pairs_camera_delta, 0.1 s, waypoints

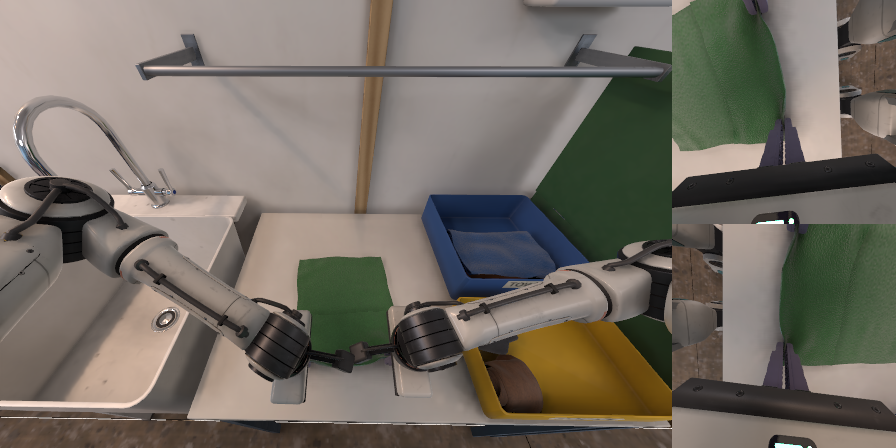R 120 293 494, 1 58 81, 1 -81 58, 5. L -68 297 490, 1 57 82, -2 82 -57, 5. Base. Head 0 45. Camera 1359, 0 -71 -71

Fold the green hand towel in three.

R: position x=+0 y=+1 z=+1 rotation rx=+0.1 ry=+0.0 rz=+0.1 grip=+1 | L: position x=-2 y=+2 z=+3 rotation rx=-0.1 ry=-0.3 rz=+0.2 grip=+1 | base forward=+0 left=+0 turn_left=+0.0 | head pan=+0.1 tilt=+0.0
